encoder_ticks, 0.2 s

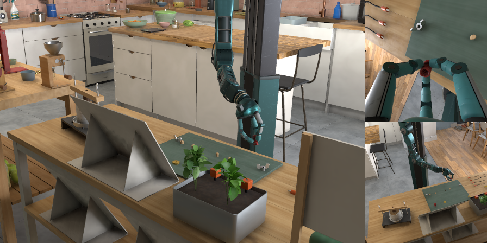R joints -76 5 78 66 -33 101, 110 484 89, -10 51 -85, 33 -79 -51, 16, tips 0 -15 151, 13 8 152, -16 9 152. Torso joints 840. Base. Camera 778 1880 713, -24 -91 -34, -97 26 0
1182,2102,2935,2801,1676,3194,16,0,-15,151,13,8,152,-16,9,152,840,0,0,2048

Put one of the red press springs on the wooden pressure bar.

1242,2044,3097,2671,1614,3352,1,0,-11,150,3,2,147,-4,3,146,840,0,0,2048
